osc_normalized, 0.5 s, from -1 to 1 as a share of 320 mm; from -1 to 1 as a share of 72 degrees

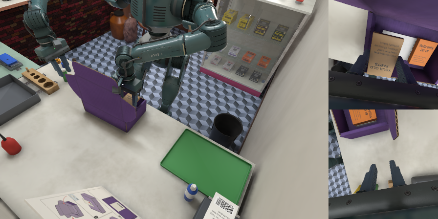R 523 -172 957, 2 25 -97, 100 -3 1, 29. L 488 118 903, 1 0 -100, -3 -100 0, 56. Base. Camera 949 467 1495, -62 -25 -74, -45 89 8

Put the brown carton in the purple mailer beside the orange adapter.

[0.000, 0.000, 0.000, 0.000, 0.000, 0.000, 0.48, 0.004, -0.047, -0.001, 0.000, 0.000, 0.000, 0.16, 0.000, 0.000, 0.000]
